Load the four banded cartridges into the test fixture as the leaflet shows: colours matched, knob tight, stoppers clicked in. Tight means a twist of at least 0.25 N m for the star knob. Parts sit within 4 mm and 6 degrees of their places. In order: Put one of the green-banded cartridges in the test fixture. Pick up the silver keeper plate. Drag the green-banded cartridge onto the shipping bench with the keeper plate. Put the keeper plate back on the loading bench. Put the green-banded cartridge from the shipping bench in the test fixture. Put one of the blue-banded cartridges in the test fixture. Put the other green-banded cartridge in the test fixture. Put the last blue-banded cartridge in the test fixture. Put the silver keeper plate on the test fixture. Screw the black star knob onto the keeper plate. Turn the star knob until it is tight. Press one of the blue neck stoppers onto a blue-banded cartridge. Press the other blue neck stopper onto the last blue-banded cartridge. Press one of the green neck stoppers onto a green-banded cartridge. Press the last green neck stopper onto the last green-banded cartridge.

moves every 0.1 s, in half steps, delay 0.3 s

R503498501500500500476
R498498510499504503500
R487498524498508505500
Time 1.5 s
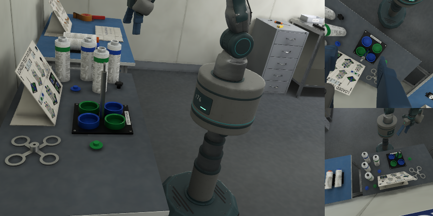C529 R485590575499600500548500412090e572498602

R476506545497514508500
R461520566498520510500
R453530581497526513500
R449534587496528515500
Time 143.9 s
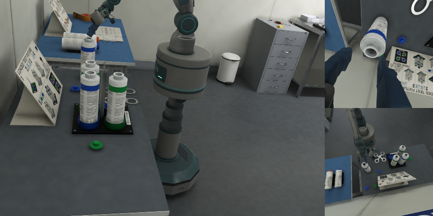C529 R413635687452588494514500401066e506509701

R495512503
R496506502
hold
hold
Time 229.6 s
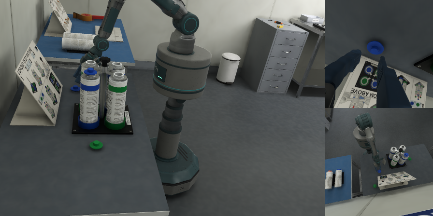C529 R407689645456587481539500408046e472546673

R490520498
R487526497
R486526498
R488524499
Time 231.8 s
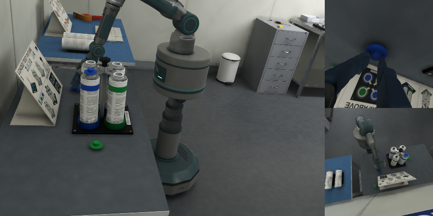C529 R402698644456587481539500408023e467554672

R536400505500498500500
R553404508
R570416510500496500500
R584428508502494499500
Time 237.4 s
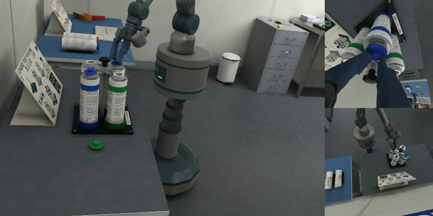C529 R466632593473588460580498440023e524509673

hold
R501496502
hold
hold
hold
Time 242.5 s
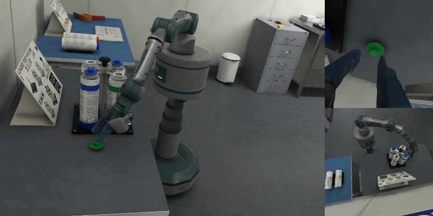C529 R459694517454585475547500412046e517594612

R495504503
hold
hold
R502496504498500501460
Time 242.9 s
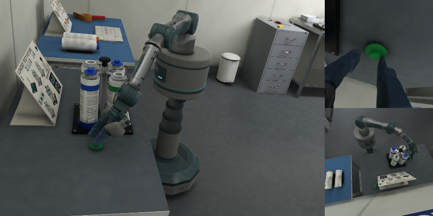C529 R456698517454585475547500412046e516599612

R502496504498500501460
R502496504500500500460
R502496504500500500468
hold
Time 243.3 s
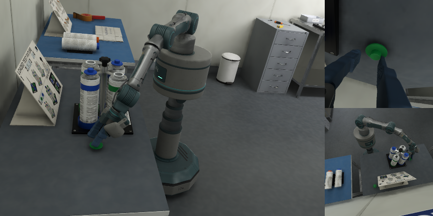C529 R456698517453585475547500412042e516599613

hold
hold
hold
hold
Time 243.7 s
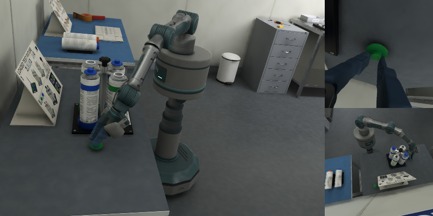C529 R456698517453585475547500412023e516599612

hold
R503494505
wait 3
R502476504500498500500
R502450504500496500500
R503420505500490500500
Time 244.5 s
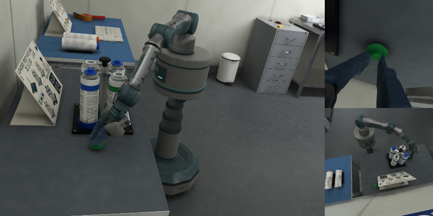C529 R456698517453585475547500412023e516599612

R502404508500486500500
R503388510499482498500
R506384513501482497500
R506382517502482499500
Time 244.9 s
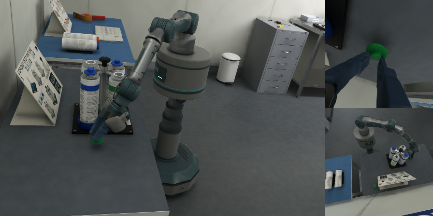C529 R456687517454584472552500415023e516583614

R507384523502480499500
R509386531500480500500
R513390540500482500500
R518394549502482499500
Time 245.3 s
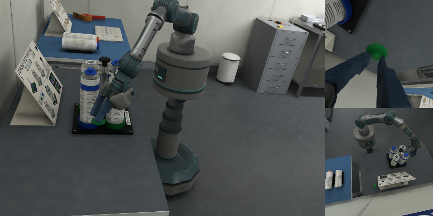C529 R457663520459584466564500423023e516561621

R520400559502482499500
R523412574501482497500
R526424585501482497500
R528436593502482499500
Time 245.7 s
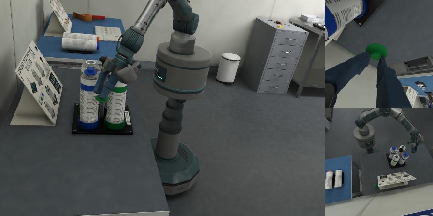C529 R460640528464584460574500433023e518539634

R531446599502484499500
R531462600502484499500
R531480594502486499500
R521504565502490499500
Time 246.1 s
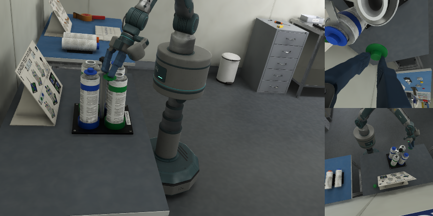C529 R466625546470584455582500443023e523521651

R510522535502492499500
R503522512
hold
R503498505
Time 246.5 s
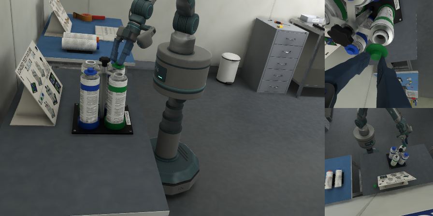C529 R472623563474584453587500451023e525514661

hold
hold
hold
hold
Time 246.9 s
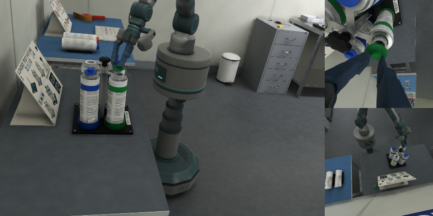C529 R472625563475585453588500452023e525514661

hold
R503506501510500493500
R504516498519500489500
R500520496521500488500
R499516498518500491500
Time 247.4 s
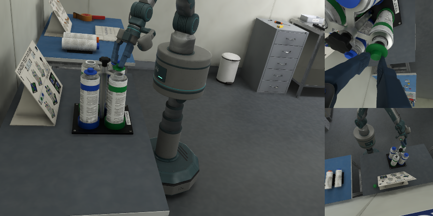C529 R472626563476586455588499452023e524515660

R498510501511500495500
R500504500
R500504500
R500504500496500502500
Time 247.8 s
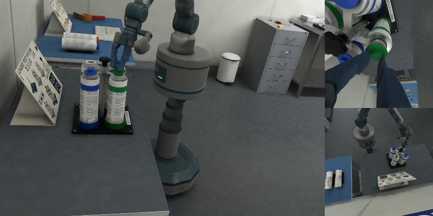C529 R472630562482593467588500452023e522519654

R499502503489500505500
R502502504480500510500
R503504505478500511500
R503506505482500509500
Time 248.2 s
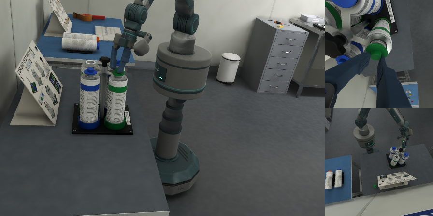C529 R472631562481592464588499452023e522519654

R500512504491500504500
R500518504
R500524504
hold
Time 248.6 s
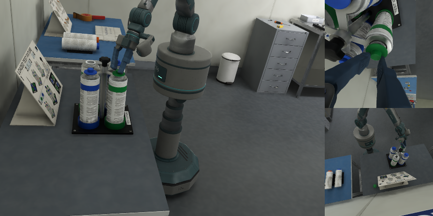C529 R472632562475585453588499452023e523517657

R501508502
R501494502
R501492502
hold
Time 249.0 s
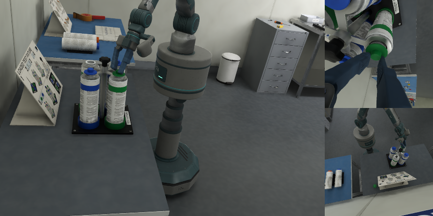C529 R472632563475585453588499452023e523517657

hold
hold
R502496504500500500500
hold
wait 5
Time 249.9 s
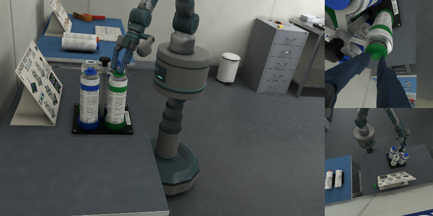C529 R472632563476585454588499452023e523517657

hold
R501496502500500500519
hold
hold
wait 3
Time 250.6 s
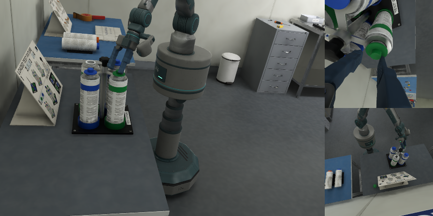C529 R472632562476585454588499452042e523517657

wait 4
R503478501499500503500
R504456500499498503504
R499434507
R483430520
R456438542500502500500
R435454563499506498500
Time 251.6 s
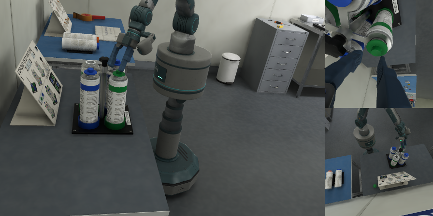C529 R473626562475585453588500453046e525514661

R422474576499508498500
R416486579500510500500
R416498579503510501500
R417504581501510502500
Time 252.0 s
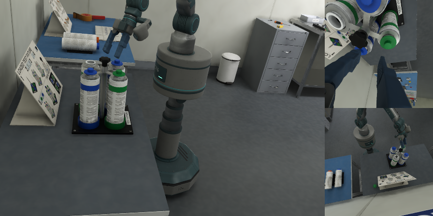C529 R462615572475585453587499450046e523510670

R415510582500512500500
R415512582500512500500
R415514582501510502500
R417516581501510502500
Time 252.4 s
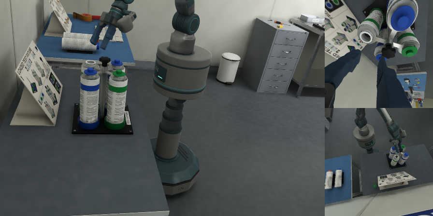C529 R444615589471585456583499444046e518510676

R417518581501510502500
R418520578501510502500
R418522578500510500500
R418524578500510500500
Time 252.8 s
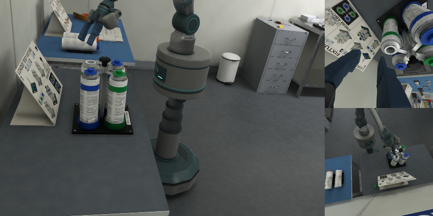C529 R425619606468585458579499438046e509512680

R418526578501508502500
R419528575501508502500
R421534575501508502500
R422540572501508502500
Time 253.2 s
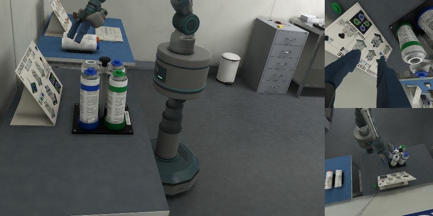C529 R407624623466585460574498433046e499516684

R423544571501506502500
R424548568501504502500
R426554563501504502500
R429560559
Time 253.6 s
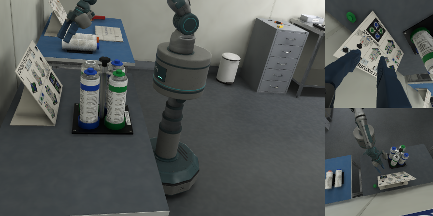C529 R390632638464585462571499430046e486524688

R432568556
R435574550
R440582541
R448588534501498502500
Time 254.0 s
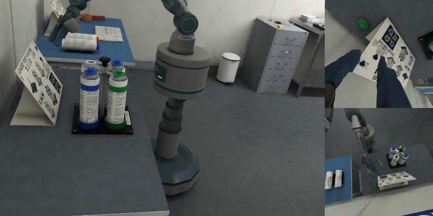C529 R374645652463585463570499428046e472537693

R455596526499494503500
R463600516499494503500
R472598507501494502500
R481586498501494502500
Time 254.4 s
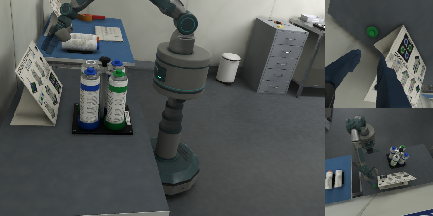C529 R361664661464585462571499429046e460556696

R490570494499494503500
R496552493499494503500
R500528496
hold
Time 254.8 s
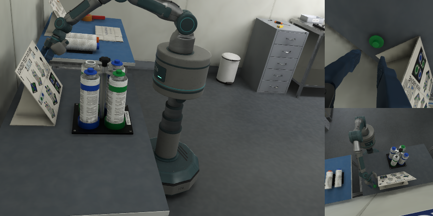C529 R354684663466585461574499433046e453575697

R503496496
hold
hold
hold
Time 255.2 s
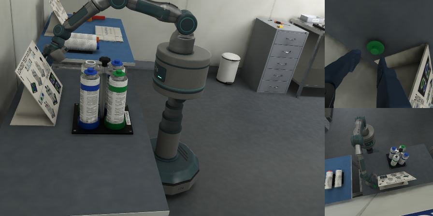C529 R354690662466585460576499435046e452578697

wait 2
R505496497
hold
R505496497
hold
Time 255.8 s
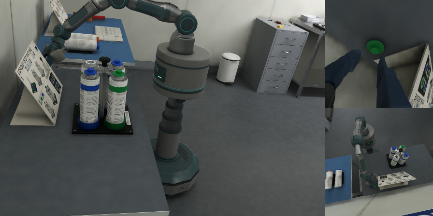C529 R354690662466585460576500435046e452578697

hold
R499506498
R496518495
R492526493
R490524494
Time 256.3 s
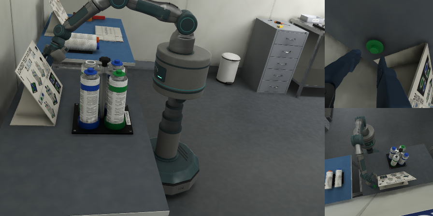C529 R354690661466585460576500435046e452579696

R490520494
R493516495
R496510495
R499504498
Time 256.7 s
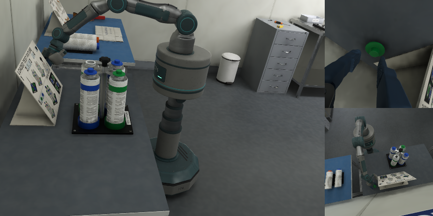C529 R351696660466585460576499435046e451586696

R500498500
hold
hold
R504498500500500500460
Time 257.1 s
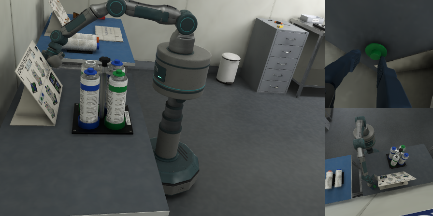C529 R350698659466585460576500435046e450589695

R504496500500500500460
R504496498500500500460
R504496498500500500466
hold
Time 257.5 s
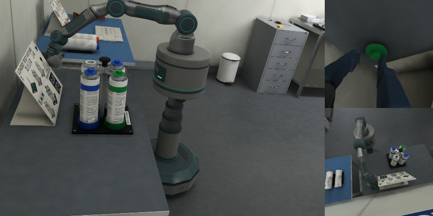C529 R350698660466585460576499435034e450590695

hold
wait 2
R503480501
R507458501502502499500
R527436505503506496500
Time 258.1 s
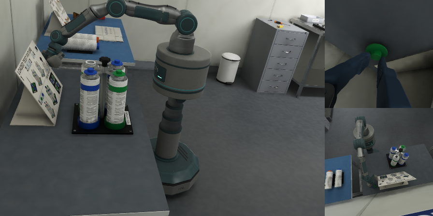C529 R350698659466585460576499435023e450590695

R548426508505510491500
R571426514506512486500
R588436517506512481500
R599444516508512480500
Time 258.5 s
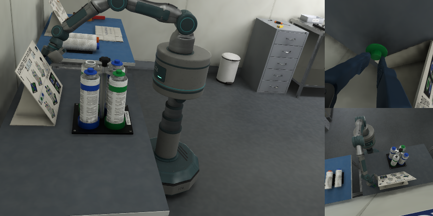C529 R355687660466586462573498431023e453575695

R601450515508512480500
R603452510507510483500
R603452501506508486500
R598448486508506489500
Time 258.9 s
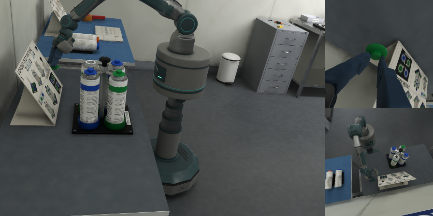C529 R374675664474592469565493425023e462553694

R591444468507504492500
R584442452506500495500
R575440443505498497500
R566440434504496503500
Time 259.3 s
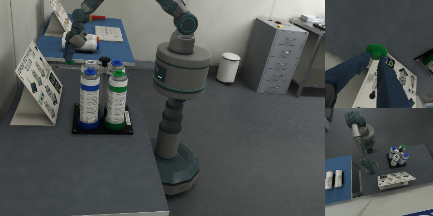C529 R394665661479594475561493421023e473536691

R560440428503496505500
R553442423501496506500
R547442419499494507500
R544444416497494508500
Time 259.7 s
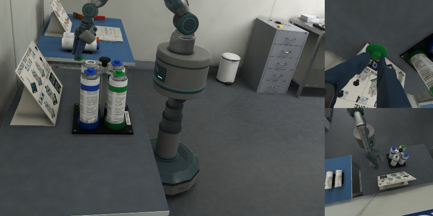C529 R408653648478595477562496422023e487525685

R541444415495494509500
R540444414495494512500
R537444413495494512500
R536446411492492511500
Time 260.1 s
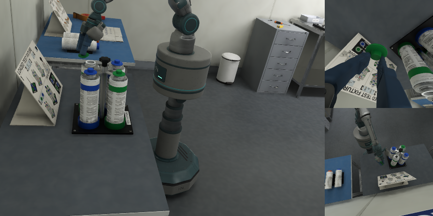C529 R418641630473593476565499424023e498518679

R536448409491492509500
R536452409491494509500
R537456408489494510500
R538466410488494508500
